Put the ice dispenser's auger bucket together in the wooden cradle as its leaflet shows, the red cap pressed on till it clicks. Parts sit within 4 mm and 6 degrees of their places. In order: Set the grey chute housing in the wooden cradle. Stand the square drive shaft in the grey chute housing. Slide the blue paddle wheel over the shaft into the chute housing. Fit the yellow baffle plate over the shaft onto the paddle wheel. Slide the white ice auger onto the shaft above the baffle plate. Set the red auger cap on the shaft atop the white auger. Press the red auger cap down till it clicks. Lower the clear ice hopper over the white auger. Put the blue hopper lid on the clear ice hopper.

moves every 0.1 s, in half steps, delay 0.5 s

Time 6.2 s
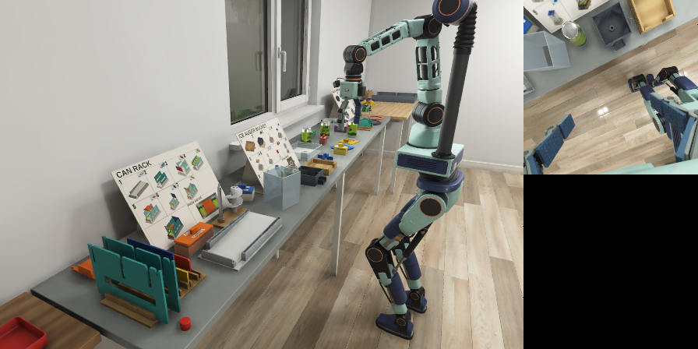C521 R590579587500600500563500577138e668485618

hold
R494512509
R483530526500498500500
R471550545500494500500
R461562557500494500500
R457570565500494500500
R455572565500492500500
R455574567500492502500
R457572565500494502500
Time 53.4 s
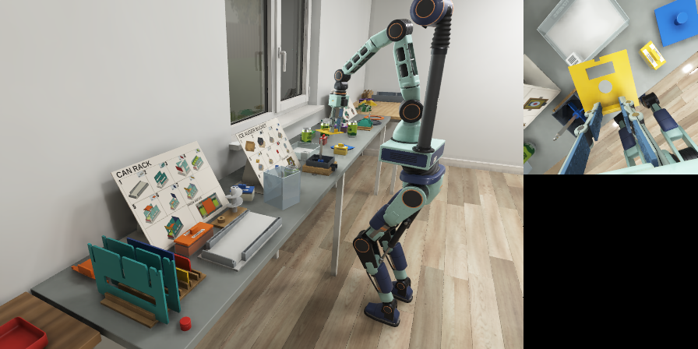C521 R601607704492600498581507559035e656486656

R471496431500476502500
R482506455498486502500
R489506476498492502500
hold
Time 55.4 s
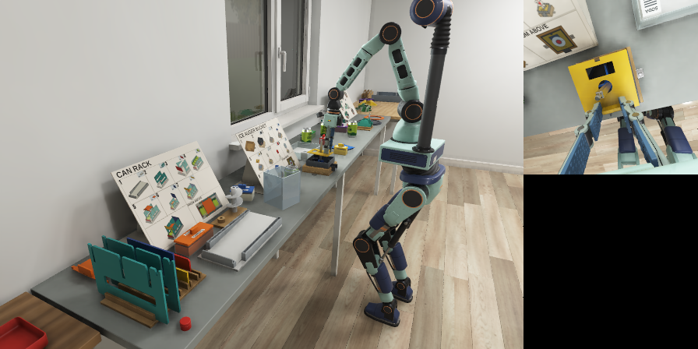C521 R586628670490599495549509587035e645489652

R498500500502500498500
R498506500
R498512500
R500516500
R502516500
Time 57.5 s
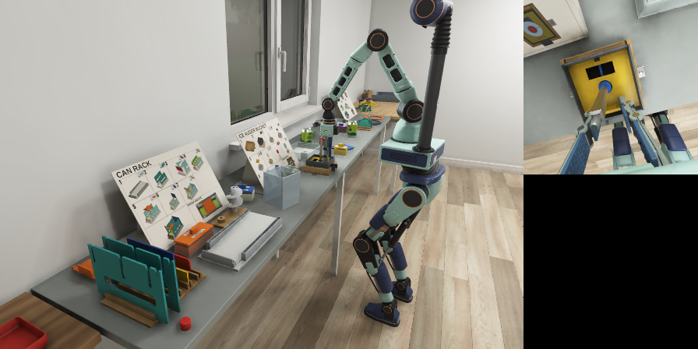C521 R586638670502600499549500587035e630495650

hold
hold
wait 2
R500498500
R500478500
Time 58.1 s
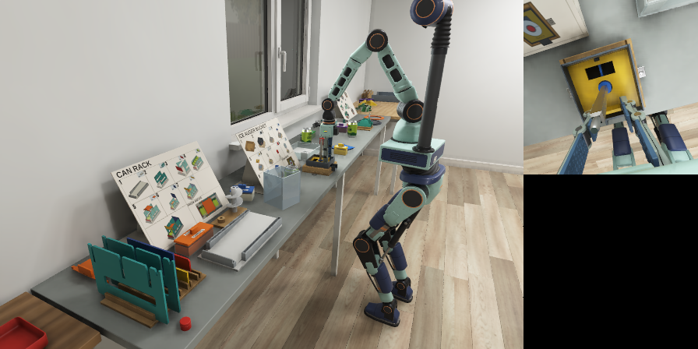C521 R586639670502600499549500587050e630496650

R500454500
R500428500
R498408500
R498396500
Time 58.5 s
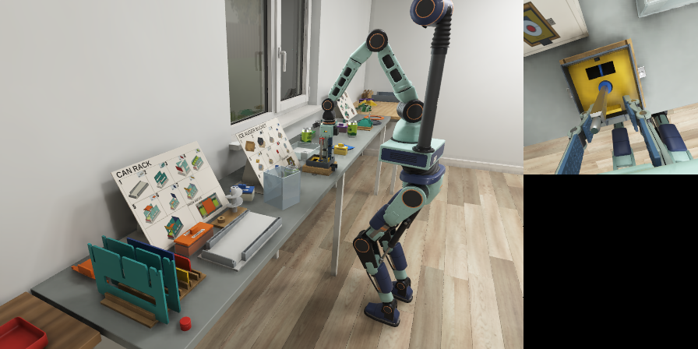C521 R586639670502600499549500587052e630496650

R498392500500498498500
R496406499500484498500
R489426498500468500500
R480452494500450500500
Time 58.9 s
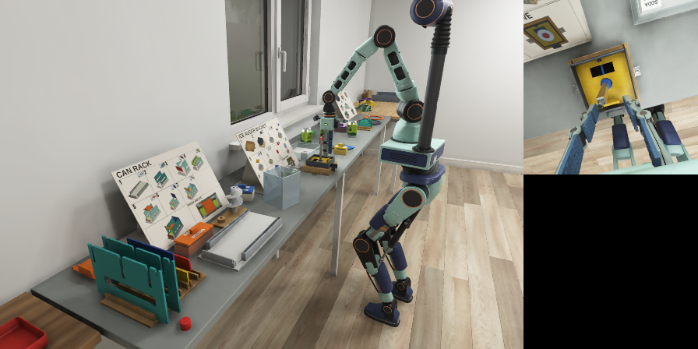C521 R586627670501600499549501587052e637492649

R472474492500440500500
R465492491500434500500
R463502491500434500500
R461508492500434502500
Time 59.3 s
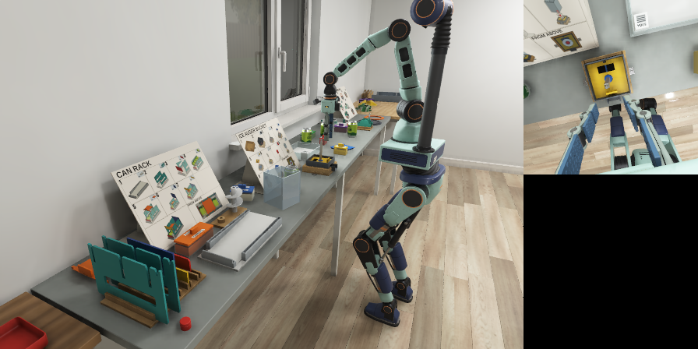C521 R586606670501600499542501591052e652486647

R463512491500434502500
R467516491500436502500
R472518494500442502500
R480520494498454502500
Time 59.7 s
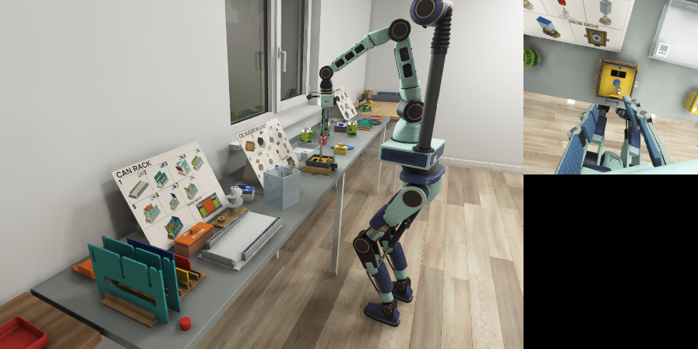C521 R579601668502600499498501600052e652486648

R487520497498470502500
R494514499500486502500
hold
hold
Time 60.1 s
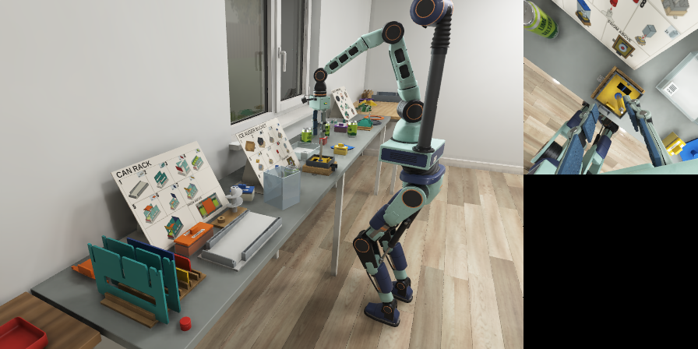C521 R572604667501600500452500587052e645488649

hold
hold
B500501500
B500503500
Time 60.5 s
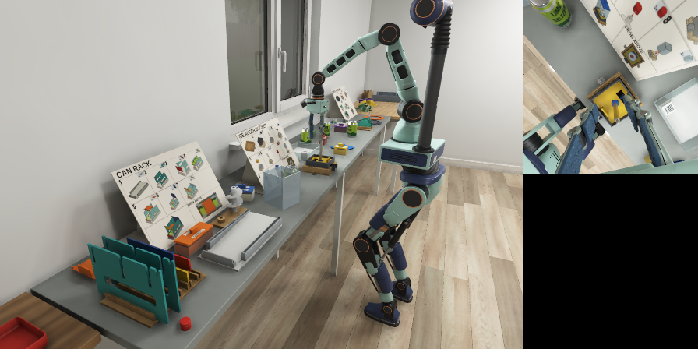C521 R569607666500600500436500577052e641490650

B500506500
B500509500
B500511500
B500512500
B501514500
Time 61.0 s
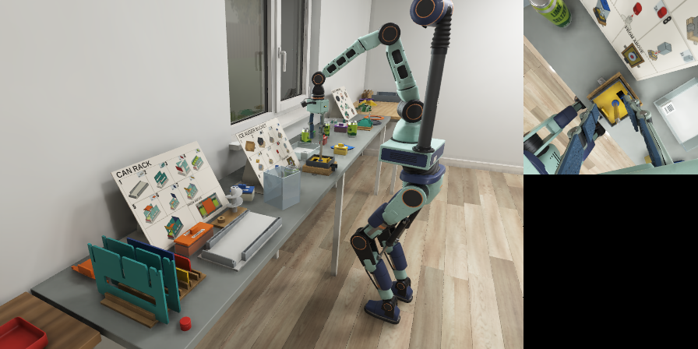C521 R569607666500600500436500577052e642490649

B501517500
B500520500
B500522500
B500524500
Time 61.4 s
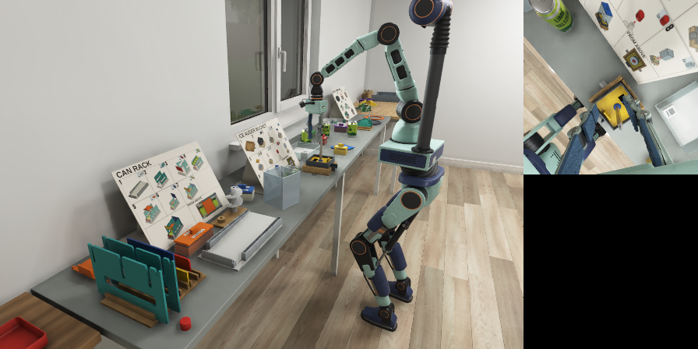C521 R566607662500600500436500577052e639490646

B501525500
B501527500
B500529500
B500530500
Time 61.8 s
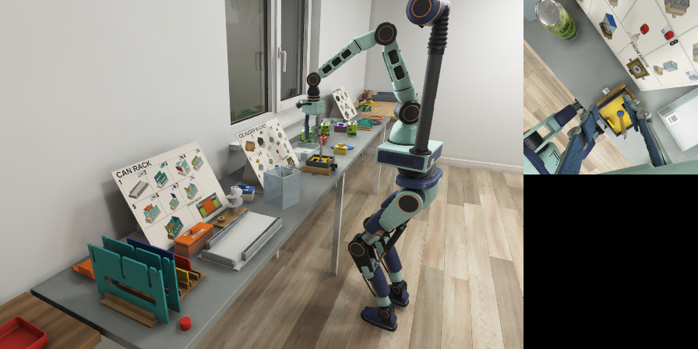C521 R561607656500600500436500577052e633490640

B500532500
B501533500
B501534500
B501536500
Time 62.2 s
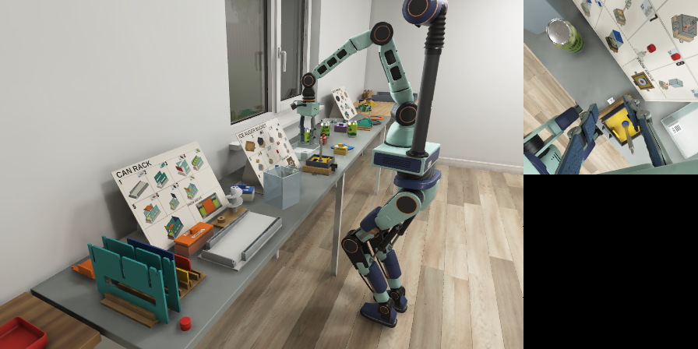C521 R555607648500600500436500577052e628490633

B500537500
B500537501
B501539501
B501539500
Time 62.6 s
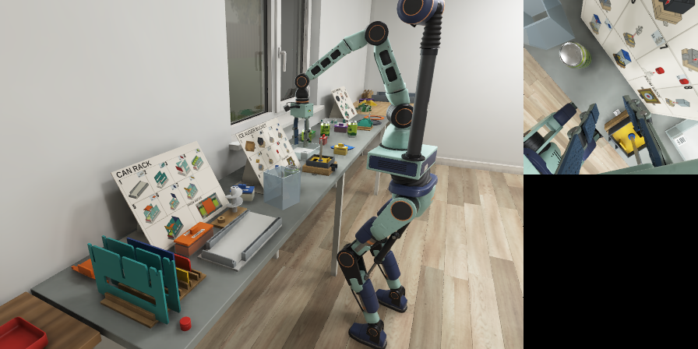C521 R546607638500600500436500577052e619490623

B501539500
B501541500
B501541500
B500540500
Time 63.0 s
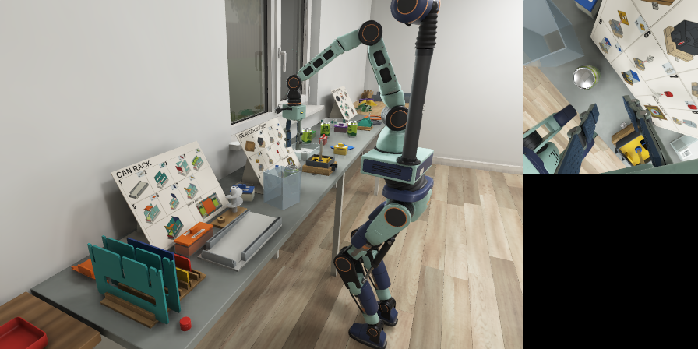C521 R536607625500600500436500577052e609490610

B500540500
B501541500
B501541500
B501540500
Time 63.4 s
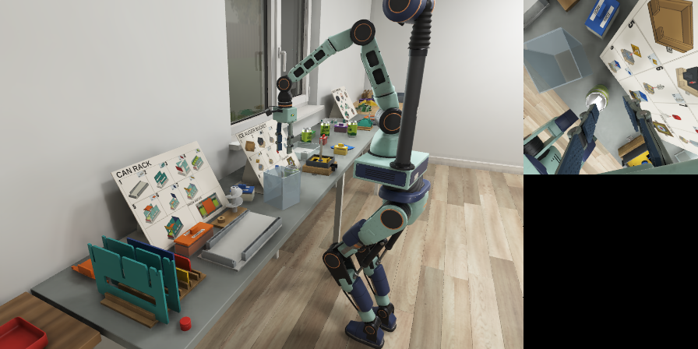C521 R524607612500600500436500577052e598490597

B500539500
B500539500
B501538500
B501537500
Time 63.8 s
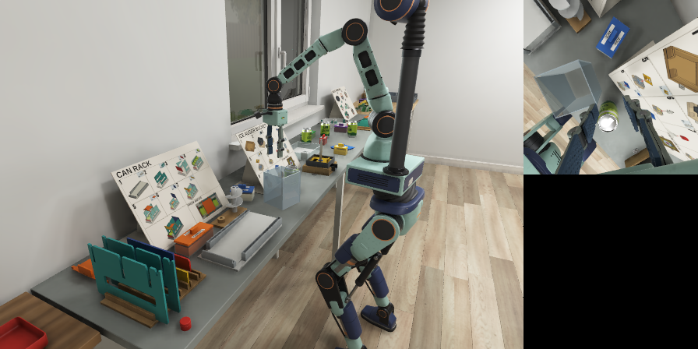C521 R513607598500600500436500577052e587490584

B501535500
B500534500
B500533500
B500531500
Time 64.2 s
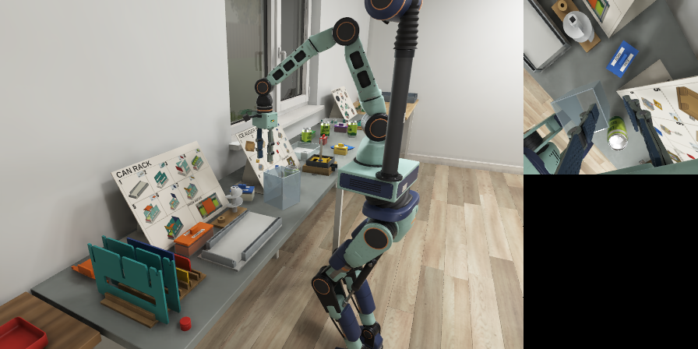C521 R502607585500600500436500577052e576490570

B501531500
B501529501
B501526501
B500524500
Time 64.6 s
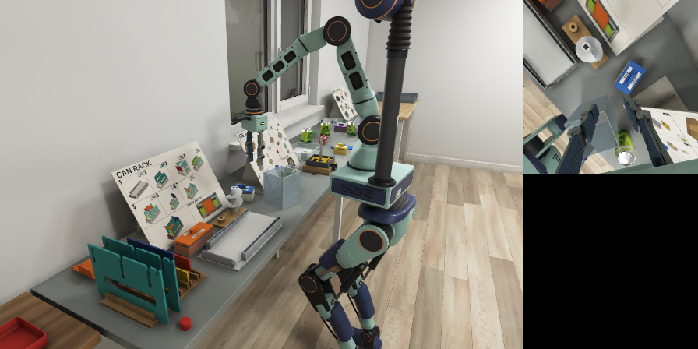C521 R492607573500600500436500577052e566490558

B500523500
B500521500
B501519500
B501517500
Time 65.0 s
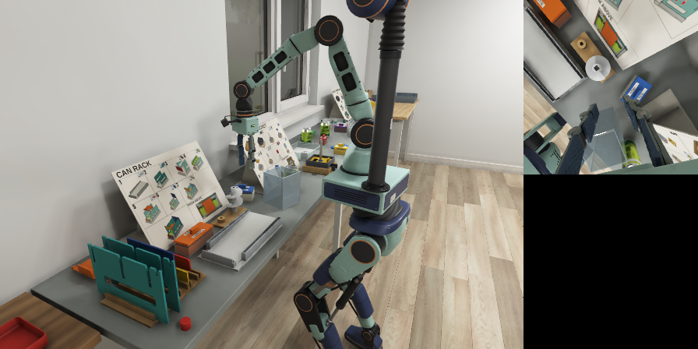C521 R483607562500600500436500577052e555490546

B500514500
B500512500
B500510500
B500508500
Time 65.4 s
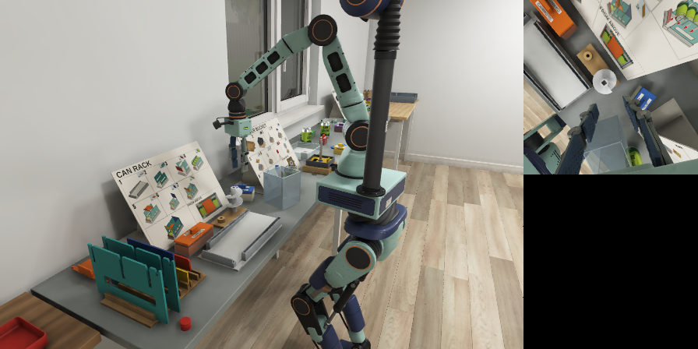C521 R478607555500600500436500577052e551490540

B500506500
hold
hold
hold
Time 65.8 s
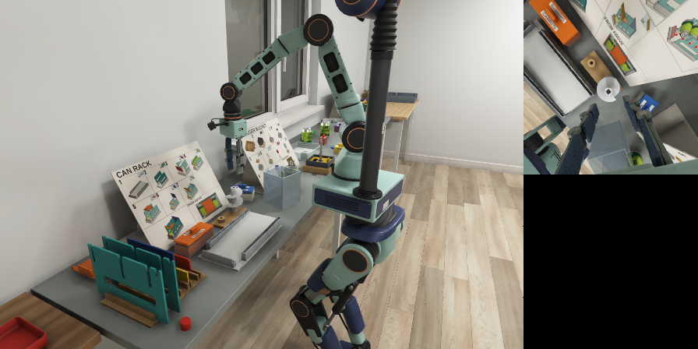C521 R474607551500600500436500577052e546490534

R500526500500498500494
R500554498
R498572498500498500500
R500572500
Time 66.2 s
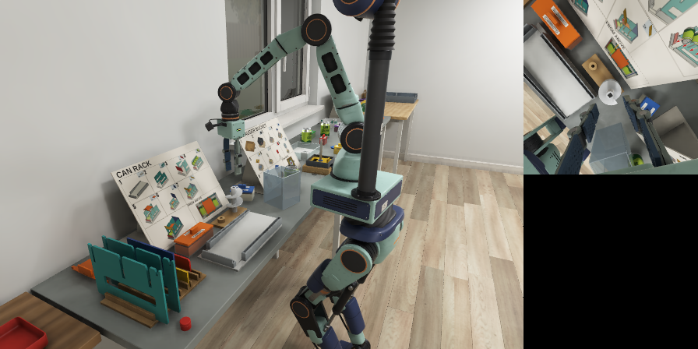C521 R473607549500600500436500577052e545490533

R500560500
R500542500
R500520500
hold
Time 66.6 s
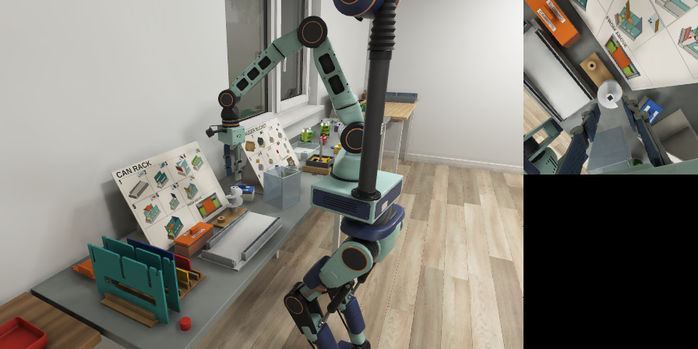C521 R473615549500600500435500576046e542491534

hold
hold
R500500500
R500500500500500500460
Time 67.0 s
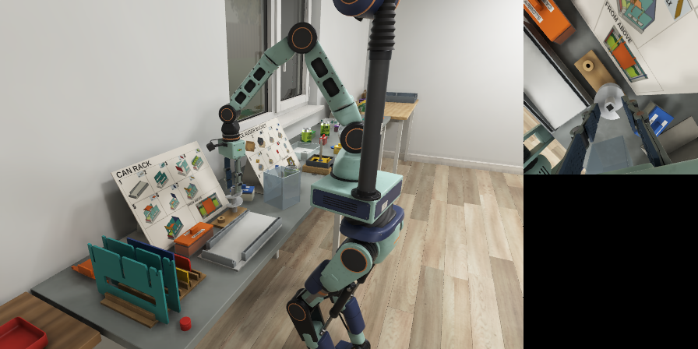C521 R473626549500600500435500576046e535495535

R500500500500500500460
R500500500500500500460
R500500500500500500461
hold
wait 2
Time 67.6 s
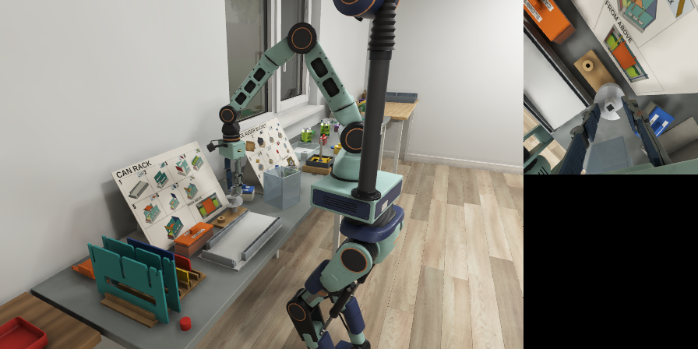C521 R473626549500600500435500576044e534495535

hold
hold
hold
R500480500
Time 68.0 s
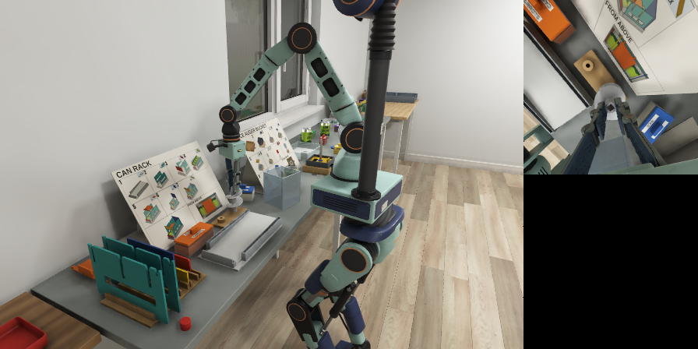C521 R473626549500600500435500576019e534495535

R500462500
R500450500
R502446502
R506430507
R511412514
R524406528
R539410541
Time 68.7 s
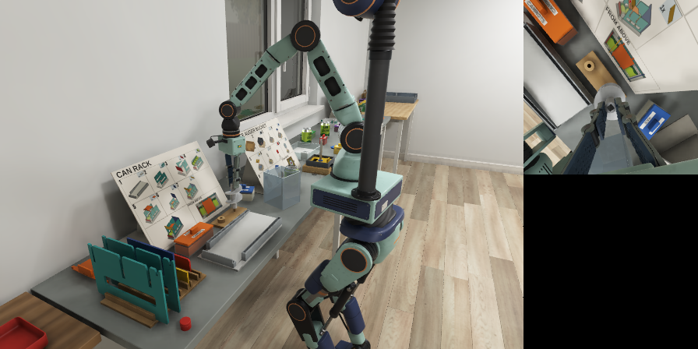C521 R473621549500600500435500576019e537494535

R551424559
R562442569
R567462576
R572476581
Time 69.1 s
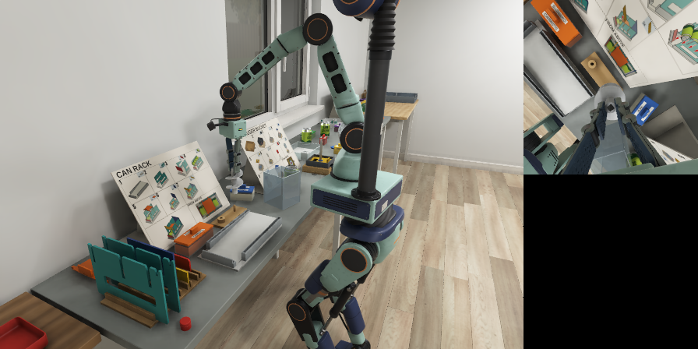C521 R476602552500600500435499576019e550488534

R575486582
R575492582
R575496582
R575496582
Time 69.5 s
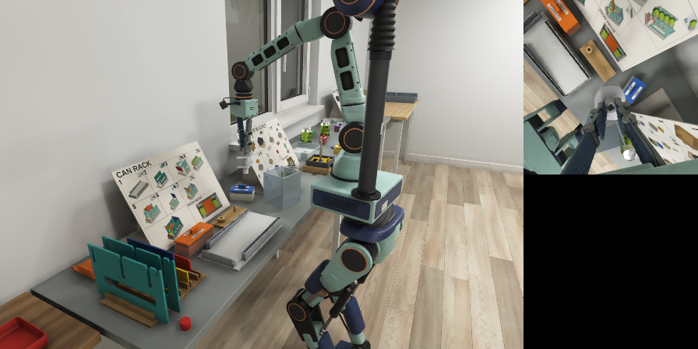C521 R486589564499600500435500576019e560485534

R575496582
R575496584
R573496583
R572496581
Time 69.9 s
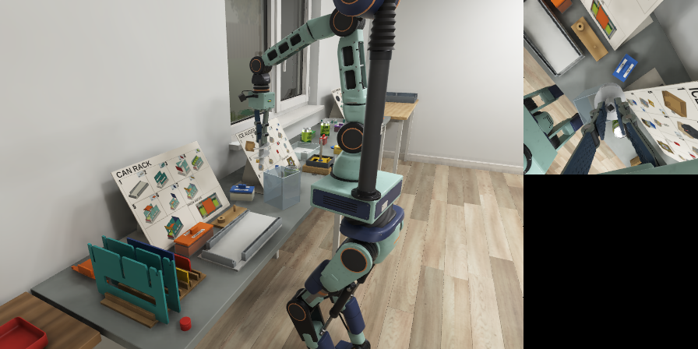C521 R503586581499600500435500576019e569483535

R574496580
R575496582
R575498582
R575498584502502500500
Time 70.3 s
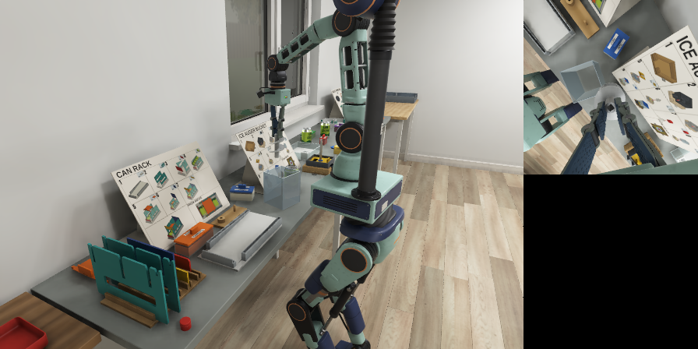C521 R522586601499600499435500576019e572483537

R573496583
R575496582e473514547
R575496582
R575496582
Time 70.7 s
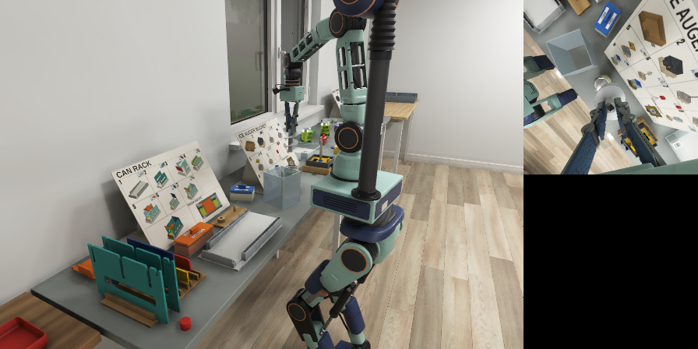C521 R538585619500600499435500576019e569484543

R575496582
R575496582
R572498579
R569498575
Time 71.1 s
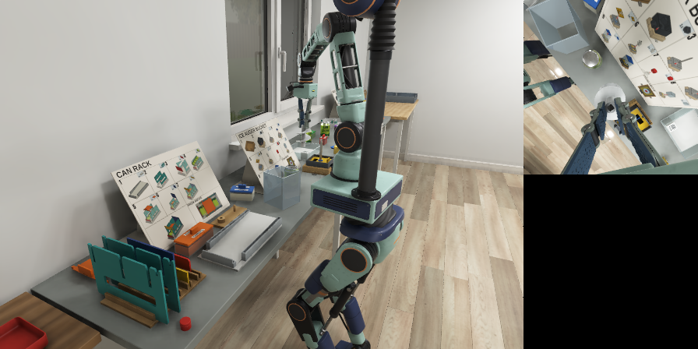C521 R552584634499600499435500576019e566486550

R554498560
R538498543
R519498521
R505500505
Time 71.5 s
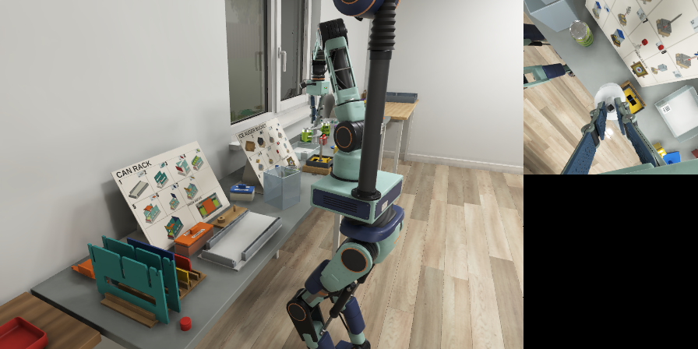C521 R569583652499600499435500576019e563492565

hold
hold
R507498492
R511498485498502502500
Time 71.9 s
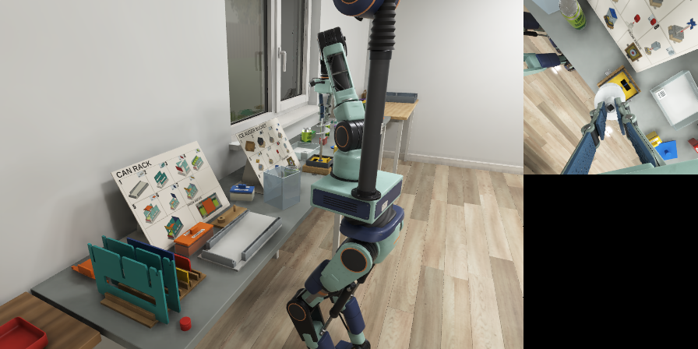C521 R579583663500600500435500576019e565498578

R508500488
R503500495
hold
hold
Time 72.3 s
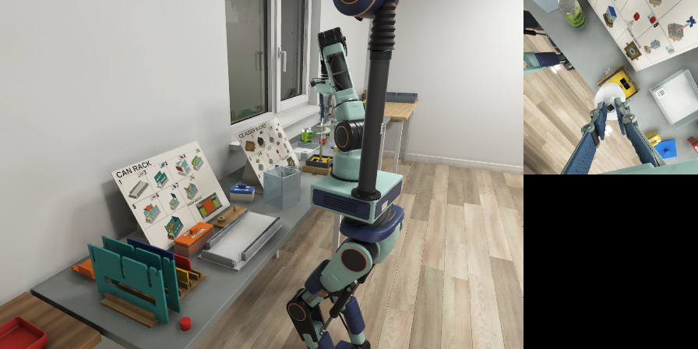C521 R580583663500600500435500576019e565499578

R496500529
R491502555500502500500
R492508559
R494512546
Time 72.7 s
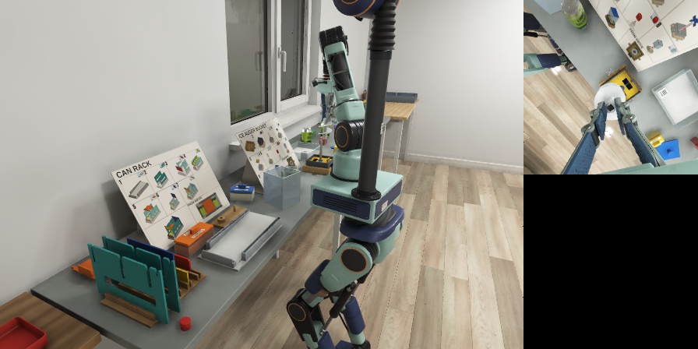C521 R581583661499600499436500577019e566498577

R497512525
R500516508e491508506
R500514500
R500516500502500500500
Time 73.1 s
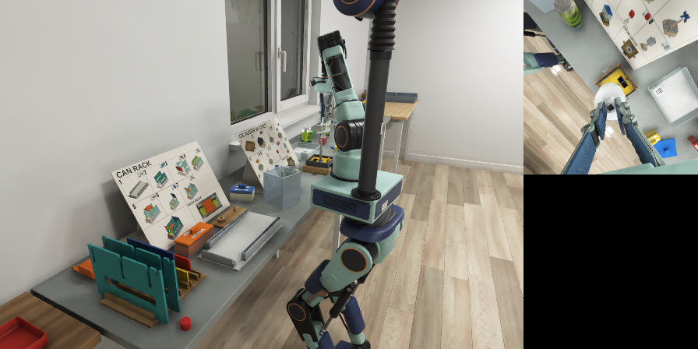C521 R580583669499600499437500577019e565501582

R500516500
R500516500
R500516500
R500518500
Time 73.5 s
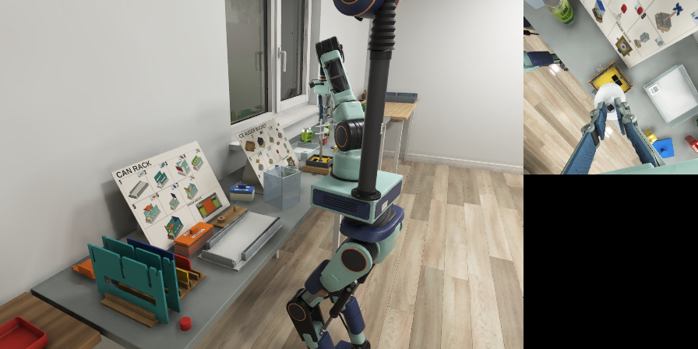C521 R580586673499600499437500577019e565506588

R500512500
hold
hold
R500520500
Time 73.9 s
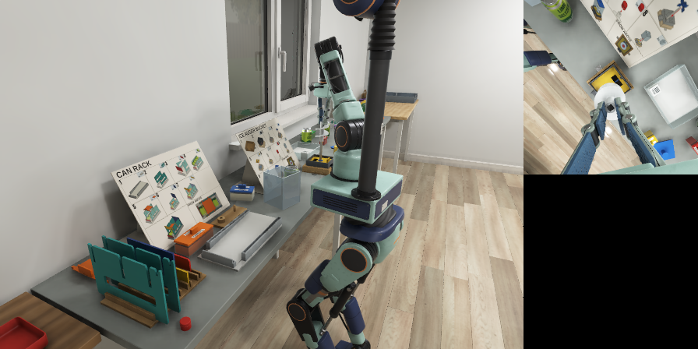C521 R579590673499600500437499577019e564507588

R500540500
R500560500
R500568500
R500568500500502500500
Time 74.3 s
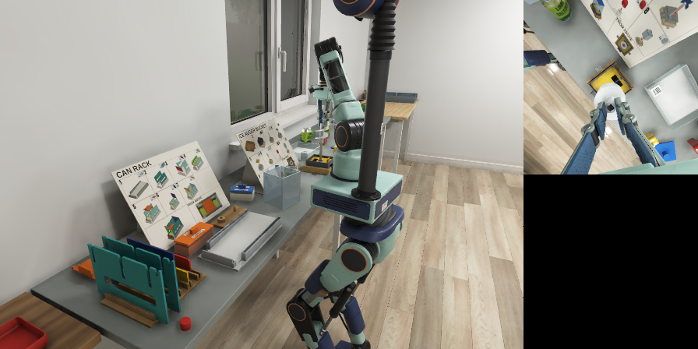C521 R579592673499600500437499577019e564507588

R500558500
R500546500
R500532500
R500522500
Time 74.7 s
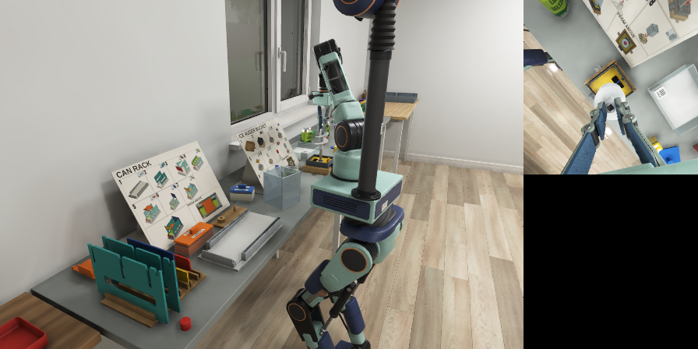C521 R579602673499600500437499577019e563508590

R500516500
hold
hold
R500508500500500500533
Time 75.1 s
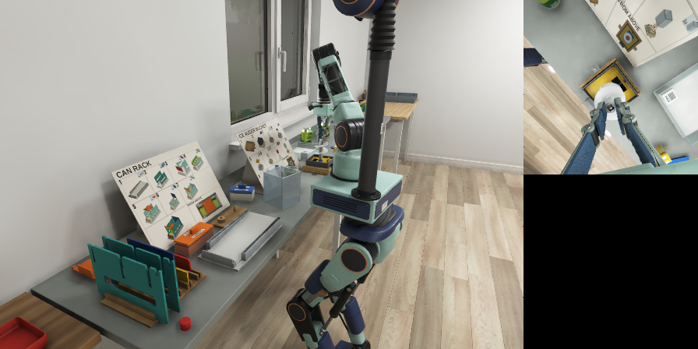C521 R580613673499600500437500578019e563512593

hold
hold
hold
hold
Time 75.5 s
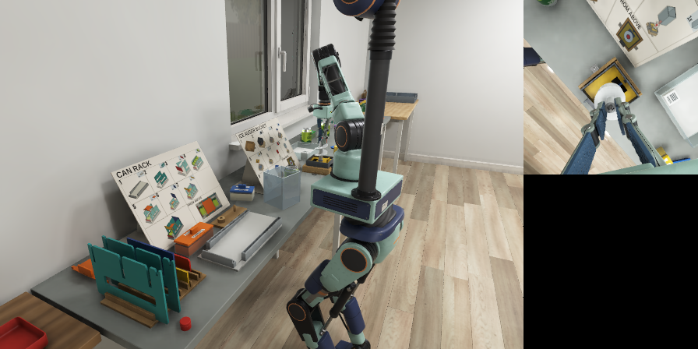C521 R580615674499600500437499578019e563513594

R500500500
hold
hold
R500488500
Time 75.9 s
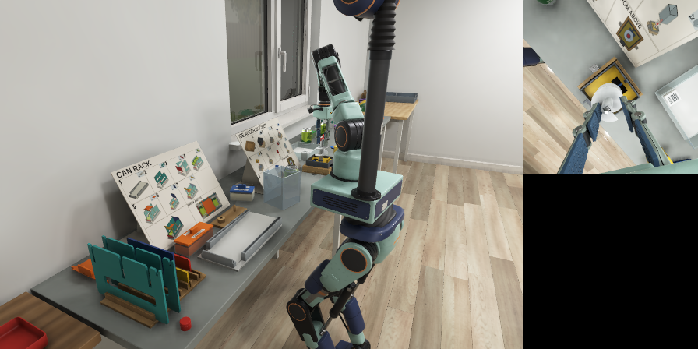C521 R580616674499600500437499578047e563513594

R500466500e496492491
R494444491e493480479
R478432474e490464461
R461440451
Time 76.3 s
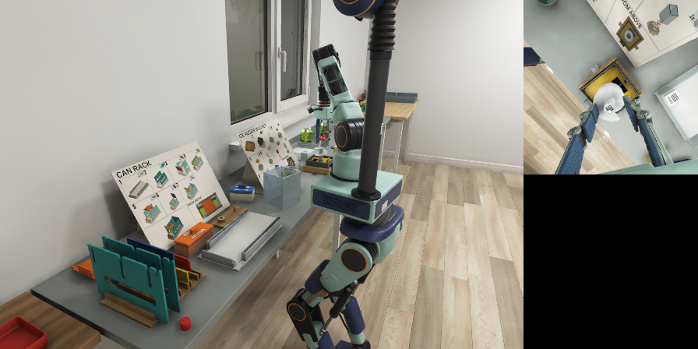C521 R580616673499600500437499578052e563513594

R442458431
R430476419
R429488415
R428496413
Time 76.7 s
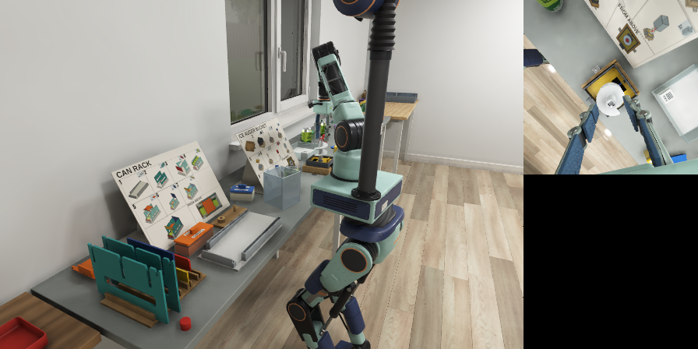C521 R578608672499600500437499578052e562511591

R428500413
R428500413
R428502413e499476437
R429502415
